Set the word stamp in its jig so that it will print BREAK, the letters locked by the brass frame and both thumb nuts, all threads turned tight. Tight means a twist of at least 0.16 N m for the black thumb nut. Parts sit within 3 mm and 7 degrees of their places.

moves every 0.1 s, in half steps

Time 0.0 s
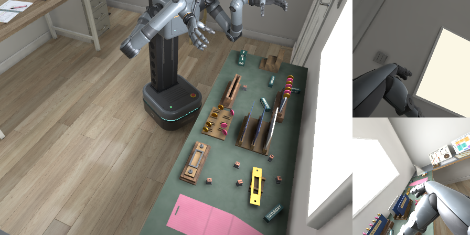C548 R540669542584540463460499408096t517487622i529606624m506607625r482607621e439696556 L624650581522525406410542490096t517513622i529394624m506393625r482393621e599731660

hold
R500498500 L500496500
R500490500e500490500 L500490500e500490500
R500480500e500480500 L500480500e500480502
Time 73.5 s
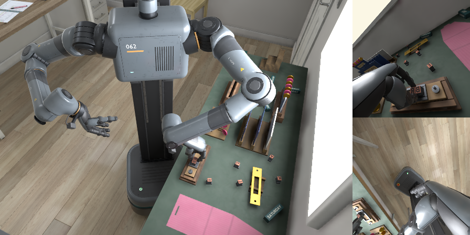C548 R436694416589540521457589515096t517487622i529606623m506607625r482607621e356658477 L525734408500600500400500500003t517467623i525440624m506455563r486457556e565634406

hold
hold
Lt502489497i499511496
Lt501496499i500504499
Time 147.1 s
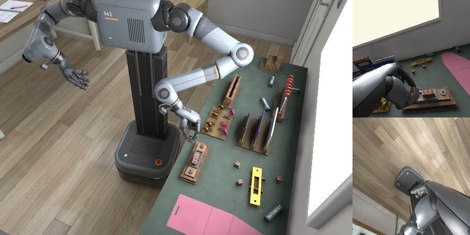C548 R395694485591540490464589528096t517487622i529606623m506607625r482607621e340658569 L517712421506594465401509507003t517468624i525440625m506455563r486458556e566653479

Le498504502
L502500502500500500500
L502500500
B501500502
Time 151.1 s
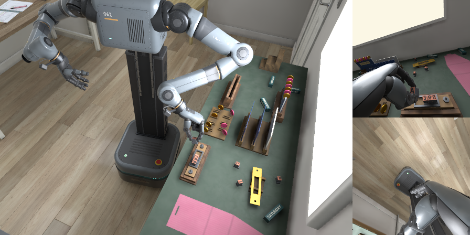C548 R395694485591540490464589528096t517487622i529606623m506607625r482607621e340658569 L522712420508593464400510502003t516468623i525440625m506455563r486458556e566654483

hold
hold
R501500496
hold
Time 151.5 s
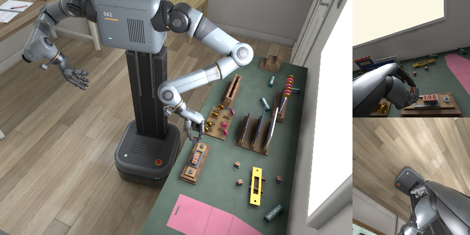C548 R395694484591540490464589528096t517487622i529606623m506607625r482607621e340658569 L522712419508593465400510502003t516468623i525440625m506455563r486458556e566654483

hold
L503498495
L507496486500498502500
L510498479500496502500
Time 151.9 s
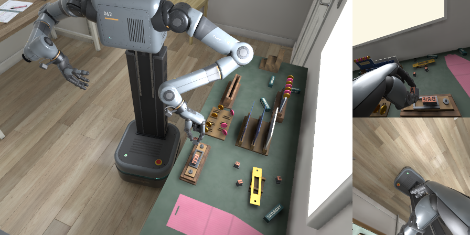C548 R395694485591540490464589528096t517487622i529606623m506607625r482607621e340658569 L523712418508593465400509501003t516468623i525440625m506455563r486458556e566654483

L509502477498496500500
L507502484
L503500493
hold
hold
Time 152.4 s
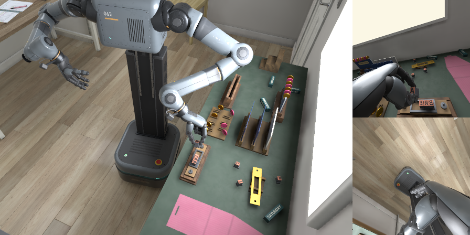C548 R395694485591540490464589528096t517487622i529606623m506607625r482607621e340658569 L524712415508593464400509500003t516468623i525440625m506455563r486458556e566654482

hold
L500500500500498500500 B500500504
B500500511
B500500516
B499500511
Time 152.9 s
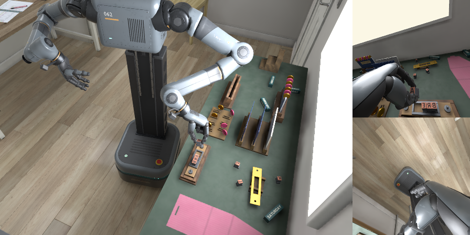C548 R397694483591540492464589527096t517487622i529606623m506607625r482607621e339658566 L527712416510593464400509496003t516468623i525440625m506455563r486458556e567655485

B493500499
L500500502 B482500488
B476500484
B481500490
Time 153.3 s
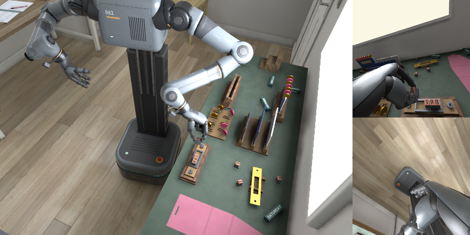C548 R396694491591540490465589529096t517487622i529606623m506607625r482607621e342658575 L525712420509593464400509499003t516468623i525440625m506455563r486458556e567655488

hold
hold
hold
hold
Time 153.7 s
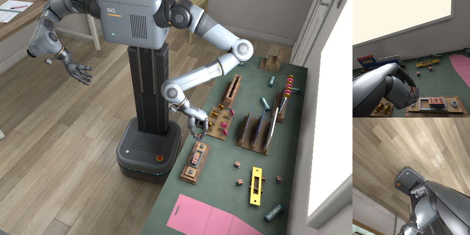C548 R397694492591540490464589529096t517487622i529606623m506607625r482607621e342658577 L526712422509593464400509499003t516468623i525440625m506455563r486458556e568655490

hold
hold
hold
hold
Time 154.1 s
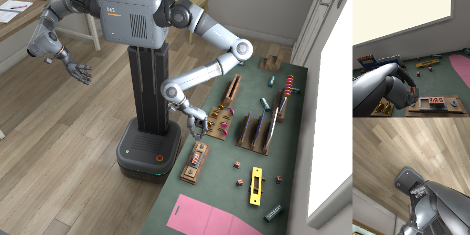C548 R397693494591540489465589528096t517487622i529606623m506607625r482607621e342658577 L525712423509593464400509499003t516468623i525440625m506455563r486458556e567655490

hold
hold
L505496513
L512496524502498500500
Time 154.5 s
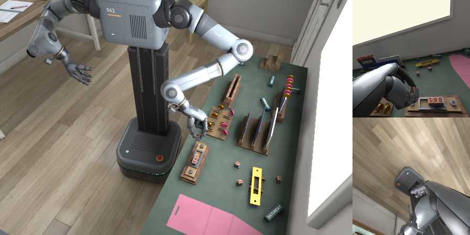C548 R397694493591540489465589528096t517487622i529606623m506607625r482607621e342658578 L526712423509593464400509499003t516468623i525440625m506455563r486458556e568654490

L515500527
L514504525502498498500
L507502515
hold
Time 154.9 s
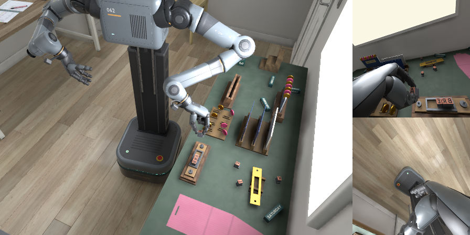C548 R397694493591540489465589528096t517487622i529606623m506607625r482607621e342658578 L528712428510593465401510498003t516468623i525440625m506455563r486458556e570652493

hold
hold
B504500500
B516500500
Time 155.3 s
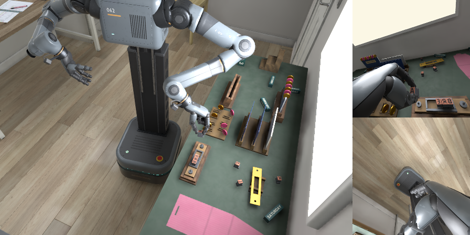C548 R397693492591540489464589528096t517487622i529606623m506607625r482607621e342658577 L528712428510593465401510498003t516468623i525440625m506455563r486458556e570652493

B531500500
B539500499
B536500499
B524500499
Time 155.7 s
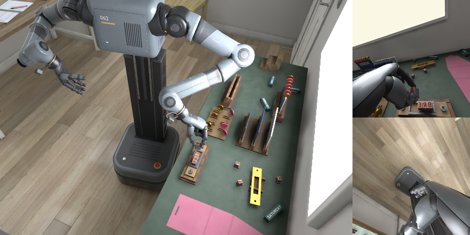C548 R393694475591540490465589529096t517487622i529606623m506607625r482607621e339658562 L524713411510593466401510498003t516468623i525440625m506455563r486458556e566652478

hold
hold
hold
hold
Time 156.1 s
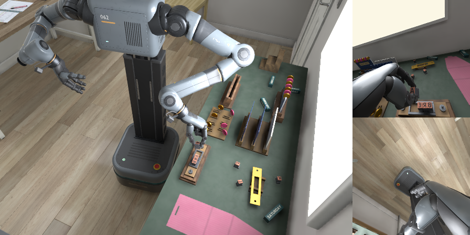C548 R393693477591540489464589528096t517487622i529606623m506607625r482607621e338658561 L524712413510593465401510498003t516468623i525440625m506455563r486458556e566652476

hold
hold
hold
hold
